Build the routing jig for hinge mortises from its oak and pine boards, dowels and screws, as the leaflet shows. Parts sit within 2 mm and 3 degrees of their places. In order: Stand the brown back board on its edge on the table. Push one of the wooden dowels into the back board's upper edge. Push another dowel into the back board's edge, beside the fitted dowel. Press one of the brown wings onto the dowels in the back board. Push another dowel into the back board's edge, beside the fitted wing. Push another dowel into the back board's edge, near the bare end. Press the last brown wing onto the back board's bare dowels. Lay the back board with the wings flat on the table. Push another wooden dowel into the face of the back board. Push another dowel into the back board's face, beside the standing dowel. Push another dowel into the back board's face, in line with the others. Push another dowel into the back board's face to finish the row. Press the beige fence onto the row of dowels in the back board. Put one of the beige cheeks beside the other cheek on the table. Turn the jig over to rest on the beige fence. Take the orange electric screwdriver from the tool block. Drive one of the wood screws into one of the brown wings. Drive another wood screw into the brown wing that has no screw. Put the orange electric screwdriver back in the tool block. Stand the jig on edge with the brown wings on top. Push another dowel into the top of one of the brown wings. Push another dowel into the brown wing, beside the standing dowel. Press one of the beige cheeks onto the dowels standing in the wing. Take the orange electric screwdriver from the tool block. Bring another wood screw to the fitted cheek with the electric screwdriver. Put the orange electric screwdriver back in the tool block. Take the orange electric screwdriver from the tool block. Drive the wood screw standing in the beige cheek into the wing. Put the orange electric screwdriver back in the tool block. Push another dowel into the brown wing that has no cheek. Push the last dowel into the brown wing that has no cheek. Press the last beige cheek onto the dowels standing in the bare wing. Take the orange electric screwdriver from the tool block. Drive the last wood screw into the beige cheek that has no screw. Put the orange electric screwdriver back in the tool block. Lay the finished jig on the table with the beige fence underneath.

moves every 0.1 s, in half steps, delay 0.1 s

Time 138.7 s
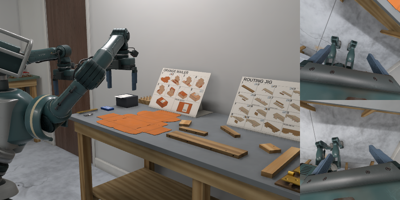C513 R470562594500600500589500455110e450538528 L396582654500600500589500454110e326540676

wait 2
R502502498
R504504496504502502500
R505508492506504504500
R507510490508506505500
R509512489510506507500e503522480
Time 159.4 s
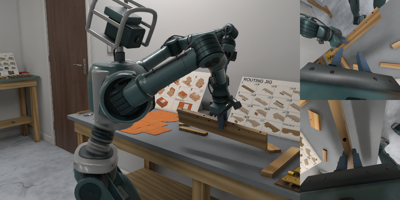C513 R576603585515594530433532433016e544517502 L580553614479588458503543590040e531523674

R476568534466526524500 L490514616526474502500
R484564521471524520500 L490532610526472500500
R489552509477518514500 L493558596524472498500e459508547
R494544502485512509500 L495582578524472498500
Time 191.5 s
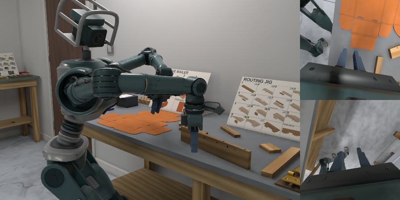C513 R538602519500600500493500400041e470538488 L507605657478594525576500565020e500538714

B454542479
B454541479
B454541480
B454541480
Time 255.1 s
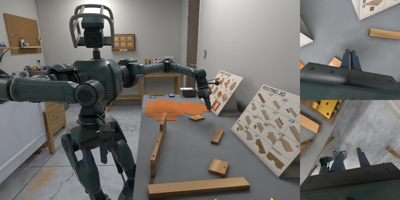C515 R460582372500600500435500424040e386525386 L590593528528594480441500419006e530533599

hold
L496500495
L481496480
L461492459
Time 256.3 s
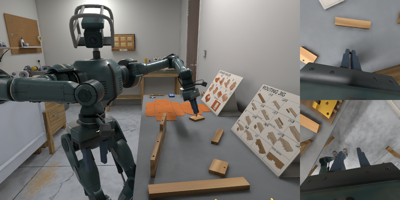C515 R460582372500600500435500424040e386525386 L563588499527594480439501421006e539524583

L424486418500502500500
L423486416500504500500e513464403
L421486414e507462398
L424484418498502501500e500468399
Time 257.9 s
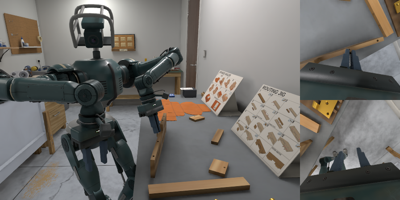C515 R460582372500600500435500424040e386525386 L507588437525594478435500424006e531512510

hold
hold
L500506500
L502514499
L502516499
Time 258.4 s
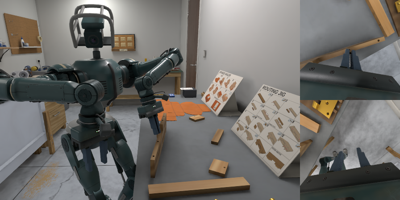C515 R460582372500600500435500424040e386525386 L507589437525594478434500424006e532513510

L502514499
L502510499
L503508497
L503508497
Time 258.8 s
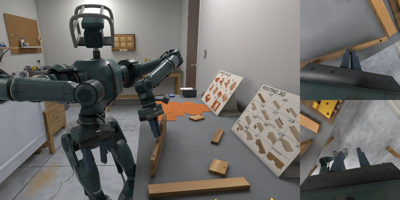C515 R460582372500600500435500424040e386525386 L507592437525594478434500424006e532515509

L502508499
L500508500
L500506500
hold
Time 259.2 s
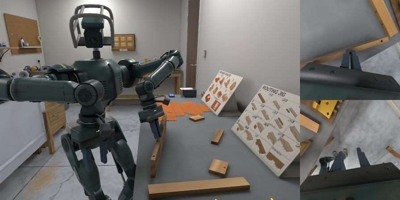C515 R460582372500600500435500424040e386525386 L508593437525594478435500424006e532516509

hold
L500506500502500499514
hold
hold
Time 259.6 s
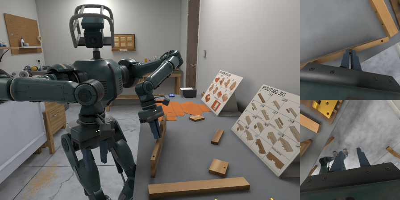C515 R460582372500600500435500424040e386525386 L508594437526594478435500424012e532516508

hold
L500490500
L500474500
L505470506
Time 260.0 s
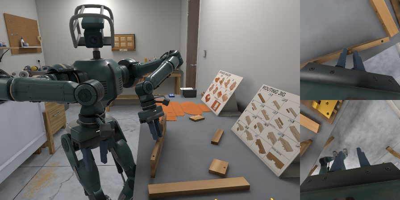C515 R460582372500600500435500424040e386525386 L508593437526594478434501424020e531516508

L512482518
L517498520
L510506512
L503512503e500500500
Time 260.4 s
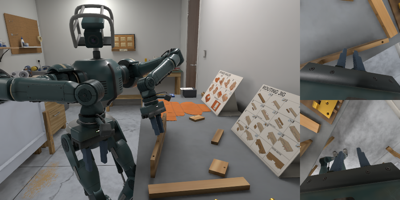C515 R460582372500600500435500424040e386525386 L510590440526594478435500424020e533514512

L499516498e498502494
L499518498e499504496
L500524500
L500528500
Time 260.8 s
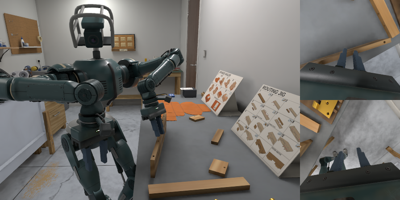C515 R460582373500600500435500424040e386525386 L510592440526594477435500424020e533514512

L500532500
L500536500
L499542498
L499542498
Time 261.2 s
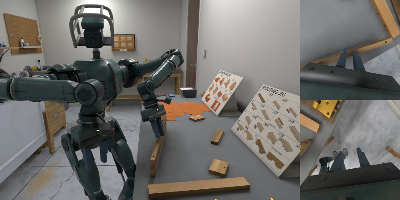C515 R460582373500600500435500424040e386525386 L510594440526594476435499424019e533515512

hold
L500528500
L500514500
L499506498
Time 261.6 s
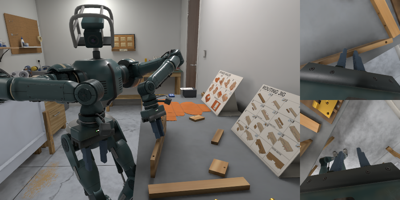C515 R460582373500600500435500424040e386525386 L510594440526593476435499424020e534515512

L499504498
hold
hold
hold
L499486498
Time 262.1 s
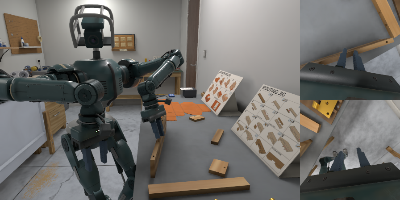C515 R460582372500600500435500424040e386525386 L510594440526594478435500424020e533515511

L499466498
L500454500
L500460500
L500478500
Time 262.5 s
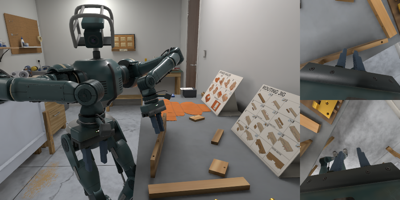C515 R460582372500600500435500424040e386525386 L510587440526594478434500424020e533512513

L500492500
hold
hold
hold
B498502499
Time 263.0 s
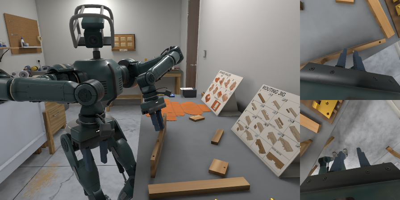C515 R460582372500600500435500424040e386525386 L510585440526594478435500424020e533511513

B494505498
B490509496
B486512494
B482515491
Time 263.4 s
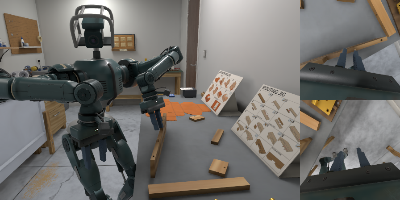C515 R459582375500600500435500424040e385525389 L509585442526594478434501425020e532511515

B478518490
B475522489
B471525487
B468528485
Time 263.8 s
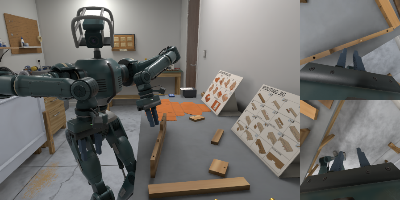C515 R452582387500600500432500426040e380525402 L504585453525594477432501427020e530511524

B466530484
B463532484
B460534482
B458537481
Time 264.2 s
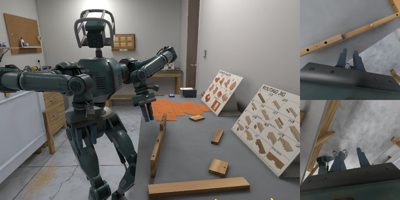C515 R443582406500600500429500430040e371525422 L498585468524594476428501430020e528511538

B457539480
B456539480
B454540479
B453541479
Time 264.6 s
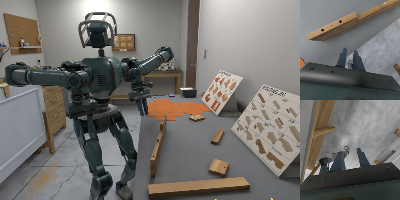C515 R432582429500600500425500434040e363525450 L492585489522594475424501435020e525511556

B453541479
B454541478
B454541478
B454540479
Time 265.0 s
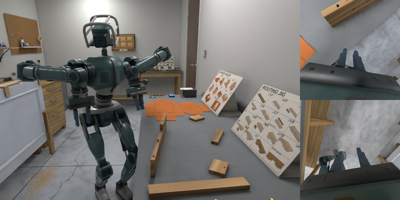C515 R423582455500600500421500439040e354525480 L486585510521594473420501440020e523511575

B454540480
B456538480
B459537481
B460535482
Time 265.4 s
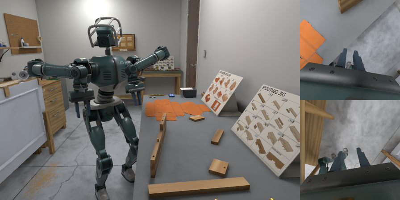C515 R415582480500600500417500444040e349525509 L481585532519594472417500444020e523511594

B463533483
B466530484
B468527485
B471524487
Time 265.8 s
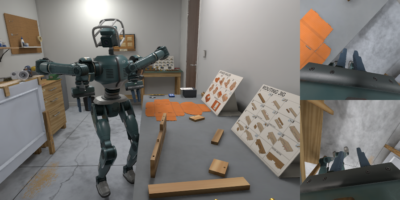C515 R411582499500600500415500448040e345525534 L479585547518594471414500448020e524511610

B474522489
B479519490
B482515492
B486512494
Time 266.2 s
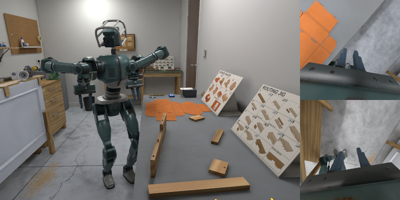C515 R408582515500600500413500451040e343525551 L478585561517594471413500452020e524511621

B490509496
B494505497
hold
hold
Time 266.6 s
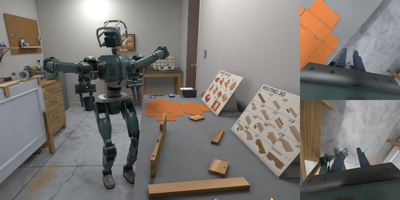C515 R407582520500600500412500452040e343525558 L478585565516594470412500453020e525511626

hold
hold
hold
hold
L505484503498490504500
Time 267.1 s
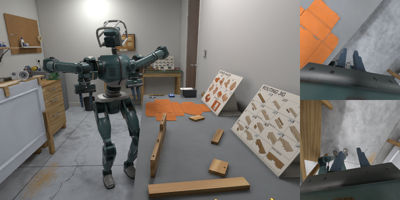C515 R407582520500600500412500452040e343525558 L477585565516594470412500452020e525511625

L511464507495476507500
L517442512492462512500
L520426515492454515500
L525410518490444519500
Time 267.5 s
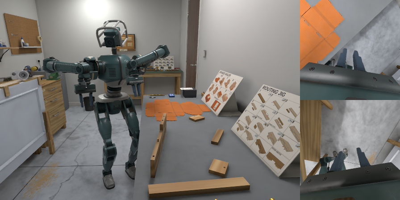C515 R407582520500600500412500452040e343525558 L479578566517594470421495439020e527508629

L529400520487436521500
L531396521485432523500e515454553
L531396521488432523500e511454554
L535396523488432523500
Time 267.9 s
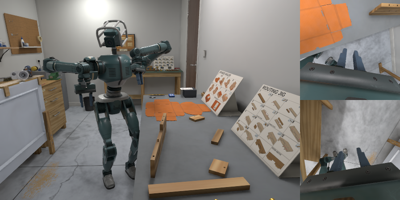C515 R407582520500600500412500452040e343525558 L485558570516593468456478413020e531500639

L543404530486432524500
L557422541486434524500
L573442551486432524500
L585468559486432524500e543504589
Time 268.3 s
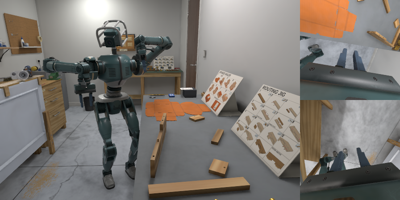C515 R407582520500600500412500452040e343525558 L494538577516593467508465407020e535493652

L591488563486432524500e545516595
L592498564486434524500e542528592
L594500563486434524500e538536590
L594500563488432526500e533542590
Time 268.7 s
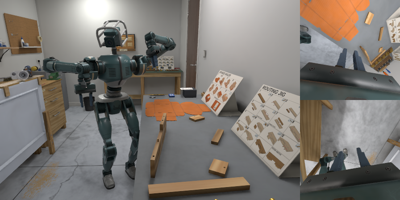C515 R407582520500600500412500452040e343525558 L513534590516592465557462427020e544496671

L592500564488432526500e526546585
L592500564488432526500e522550583
L592500564488434526500e515552578
L592500564486434527500e510556572
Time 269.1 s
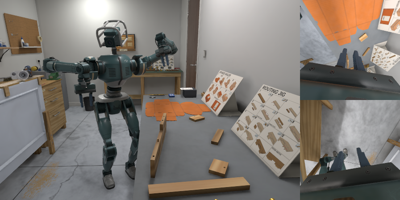C515 R407582520500600500412500452040e343525558 L532534604516592464590471468020e550506690

L594500563486434527500e505556566
L592500561488434526500
L592500564488434526500
L592500564486434527500
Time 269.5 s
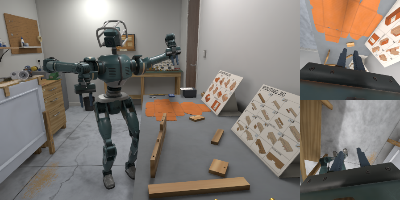C515 R407582520500600500412500452040e343526558 L552534617516591462598490517020e551518705

L592500564487434529500
L594500563487434529500
L592500561487436529500
L594500563487434529500
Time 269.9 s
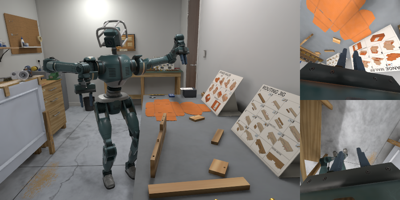C515 R407582520500600500412500452040e343526558 L571534631516590460579513561020e550528713

L593498566487434529500
L593498566486434527500
L592500564487434529500
L592500561486434530500
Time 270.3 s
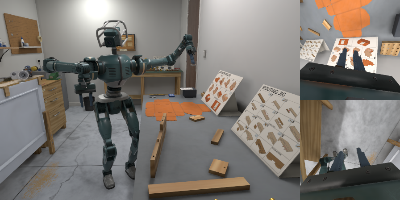C515 R407582520500600500412500452040e343526558 L588534643516590459543531585020e549532716

L592500561487436529500
L592508561487436529500
L587524558486436530500e502482490
L578550550486434530500
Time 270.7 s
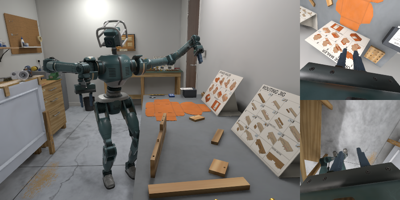C515 R407582520500600500412500452040e343526558 L609535658516589457485545588020e550530714

L564570540487436529500
L550592532487436531500
L539602525487434531500
L533606522487434531500
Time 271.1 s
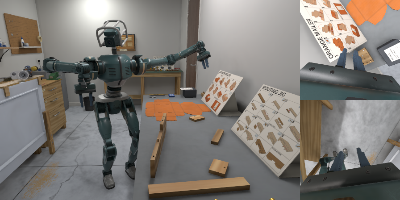C515 R407582520500600500412500452040e343525558 L623549668516588456438544565020e550532714

L531602519487436531500
L531604519486436533500
L531604519486438533500
L528602518486440533500
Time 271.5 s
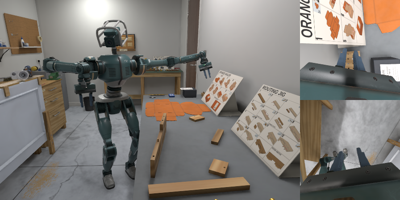C515 R407582520500600500412500452040e343525558 L629568672516588455410531529020e549536716

L524598516487442531500
L517582512489450525500
L509568505493460519500
L504554502493474514500
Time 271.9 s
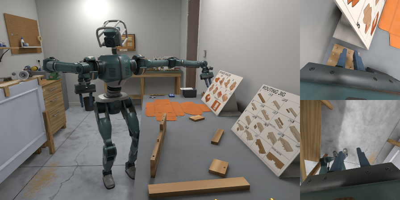C515 R407582520500600500412500452040e343525558 L635591676516587453402508481020e552537712

L502540499496486508500
L502522499498494504500
L500508500
hold
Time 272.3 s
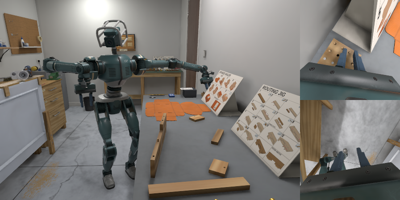C515 R407582520500600500412500452040e343525558 L635600676516587453405500467020e553538708

hold
L499514498502500499500
L497528497
L497534500
